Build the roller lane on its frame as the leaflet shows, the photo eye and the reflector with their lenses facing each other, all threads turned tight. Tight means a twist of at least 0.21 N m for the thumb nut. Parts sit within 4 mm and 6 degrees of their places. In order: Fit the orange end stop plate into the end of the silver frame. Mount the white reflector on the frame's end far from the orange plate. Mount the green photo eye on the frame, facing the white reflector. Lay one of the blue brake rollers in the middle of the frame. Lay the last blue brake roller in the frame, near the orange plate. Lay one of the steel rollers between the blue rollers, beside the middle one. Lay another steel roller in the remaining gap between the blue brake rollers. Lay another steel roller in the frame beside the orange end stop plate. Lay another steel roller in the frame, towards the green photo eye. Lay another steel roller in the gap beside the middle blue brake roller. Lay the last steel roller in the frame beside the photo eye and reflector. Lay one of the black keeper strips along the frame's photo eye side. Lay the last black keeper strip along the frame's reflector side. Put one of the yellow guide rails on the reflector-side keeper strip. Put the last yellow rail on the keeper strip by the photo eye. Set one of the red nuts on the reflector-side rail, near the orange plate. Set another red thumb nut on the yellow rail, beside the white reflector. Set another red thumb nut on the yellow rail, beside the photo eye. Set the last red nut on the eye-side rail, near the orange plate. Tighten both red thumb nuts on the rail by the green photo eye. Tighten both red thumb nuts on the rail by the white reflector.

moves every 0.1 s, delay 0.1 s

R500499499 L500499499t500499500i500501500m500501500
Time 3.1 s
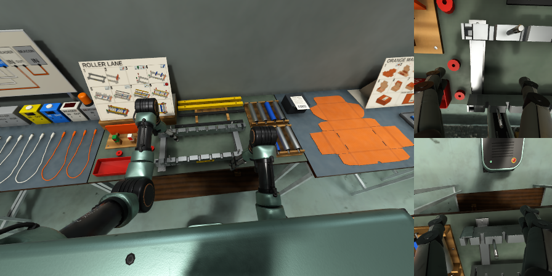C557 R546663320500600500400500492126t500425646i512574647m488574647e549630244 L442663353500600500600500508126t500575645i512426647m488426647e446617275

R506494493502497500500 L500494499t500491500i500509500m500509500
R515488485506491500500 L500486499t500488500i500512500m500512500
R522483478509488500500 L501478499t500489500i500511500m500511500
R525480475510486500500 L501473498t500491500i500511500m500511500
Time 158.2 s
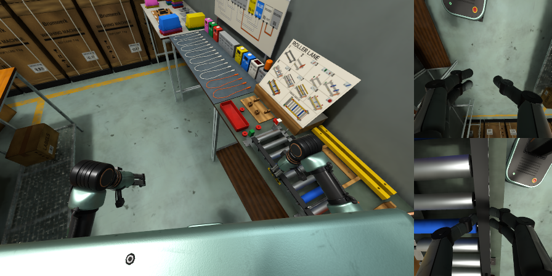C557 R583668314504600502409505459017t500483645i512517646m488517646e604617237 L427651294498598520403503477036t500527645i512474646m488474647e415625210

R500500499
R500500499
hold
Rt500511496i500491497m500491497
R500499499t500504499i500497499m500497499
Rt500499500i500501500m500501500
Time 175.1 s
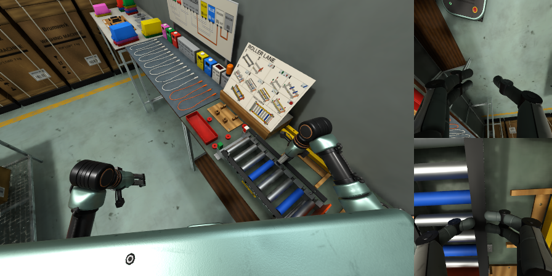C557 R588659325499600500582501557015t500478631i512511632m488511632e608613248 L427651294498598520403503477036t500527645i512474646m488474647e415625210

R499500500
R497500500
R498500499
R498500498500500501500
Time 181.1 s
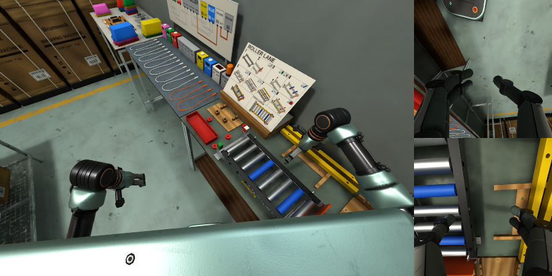C557 R601653329498600499582502557096t500441646i512555647m488555647e618603252 L427651294498598520403503477036t500527645i512474646m488474647e415625210

R529499509t500507500i500489500m500489500
R528499508t500508500i500489500m500489500
R528499508t500508500i500488500m500488500
R529499509t500509500i500488500m500488500
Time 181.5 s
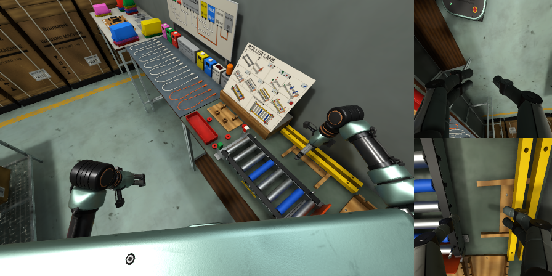C557 R613653333498600499582502557076t500449646i512542647m488542647e622598254 L427651294498598521403503477036t500527645i512474646m488474647e415625210

R528499509t500509500i500488500m500488500
R529499508t500509500i500488500m500488500
R529499508t500510500i500494500m500494500
R529498509t500511500i500494500m500494500
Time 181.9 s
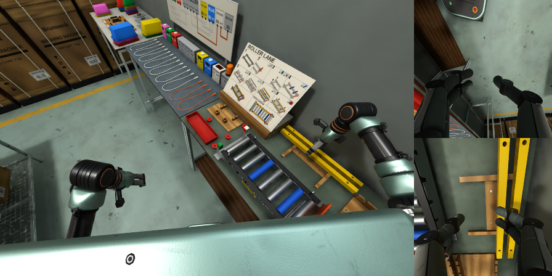C557 R626653337498600499582502557052t500459646i512529647m488529647e622596258 L427651294498598521403503477036t500527645i512474646m488474647e415625210

R528499509t500512500
R527500508t500502499i500497499m500497499
R526502508t500506498i500494498m500494498
R524506507501500498500t500503499i500499499m500499499
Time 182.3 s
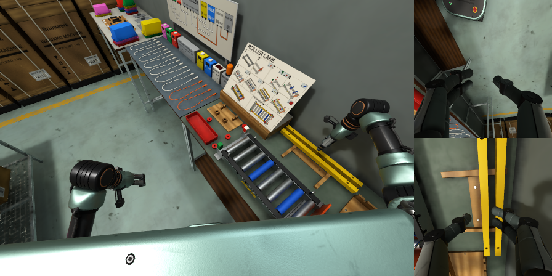C557 R638654341498600499582502557035t500471646i512523647m488523647e621595264 L427651294498598521403503477036t500527645i512474646m488474647e415625210

R520510506t500509498i500496499m500496499
R514512503t500513497i500493498m500493498
R510514502t500514496i500490498m500490498
R505516501t500498501i500504501m500504501
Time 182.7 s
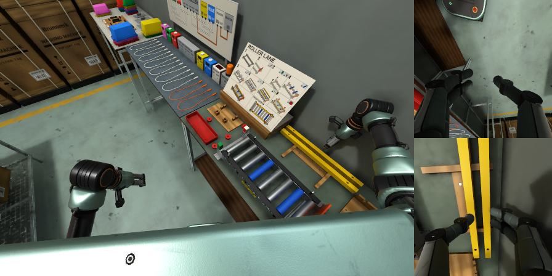C557 R647658344499600500582501557024t500478644i512519645m488519645e618595270 L427651294498598520403503477036t500527645i512474646m488474647e415625210

R502517500t500493503i500509503m500509503
R501514500i500513503m500513503
R502511500i500511502m500511502
R503509500i500508501m500508501
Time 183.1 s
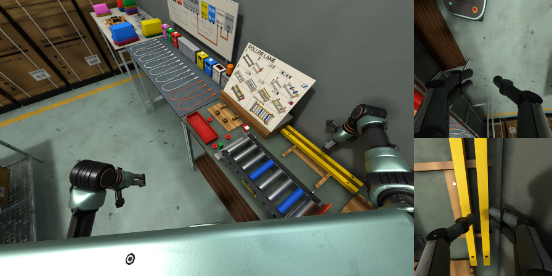C556 R649664345501600500582499557026t500477645i512520647m488520647e616597273 L427651295498598521403503477036t500527645i512474646m488474647e416625211

R504507500
R504504500499500501500i500505500m500505500
hold
hold
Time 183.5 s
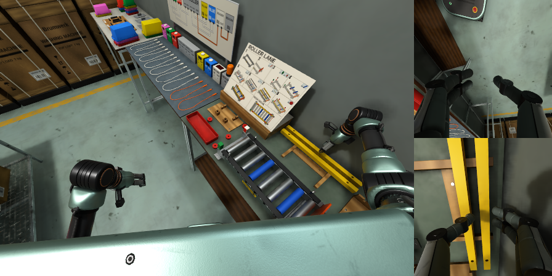C556 R649667345501600501582498557031t500476645i512525647m488524647e615598273 L427651295498598521403503477036t500527645i512474646m488474647e416625211

Ri500503500m500503500
Ri500502500
hold
Rm500502500
Ri500501499
Rm500501499
R505502501
R507510501498500503500i500502500
R509519501497500504500
